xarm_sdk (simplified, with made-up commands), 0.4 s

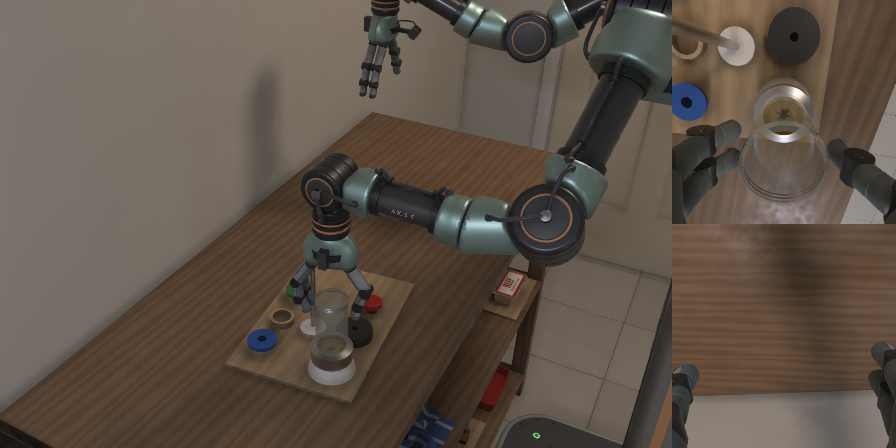R 615 -86 307, 0 0 -100, 0 100 0, 126, tips 0 -75 146, 12 74 147, -12 74 147. L 431 486 147, -1 0 -100, -99 -13 1, 64, tips 0 41 145, 12 -40 147, -12 -40 146. Base. Camera -33 1335 928, 40 -74 -54, -88 -47 0
right.set_servo_cartesian([615.0, -85.9, 307.0, -179.9, -0.1, 180.0])
right.set_gripper_position(850)
right.move_thumb(0.0, -74.9, 145.6)
right.move_index(11.5, 73.6, 146.7)
right.move_middle(-11.5, 73.6, 146.7)
left.set_servo_cartesian([431.1, 485.7, 146.7, 179.7, 0.0, -82.4])
left.set_gripper_position(435)
left.move_thumb(0.0, 41.3, 144.9)
left.move_index(11.5, -40.3, 146.9)
left.move_middle(-11.5, -40.3, 146.1)
base.move(0.0, 0.0, 0.0)

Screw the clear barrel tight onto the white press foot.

right.set_servo_cartesian([615.1, -85.8, 307.0, -180.0, -0.1, 180.0])
left.set_servo_cartesian([430.7, 485.3, 146.9, 180.0, 0.2, -32.9])
left.set_gripper_position(439)
left.move_thumb(0.0, 41.5, 145.0)
left.move_index(11.5, -40.2, 147.0)
left.move_middle(-11.5, -40.1, 146.1)
base.move(0.0, 0.1, 0.0)
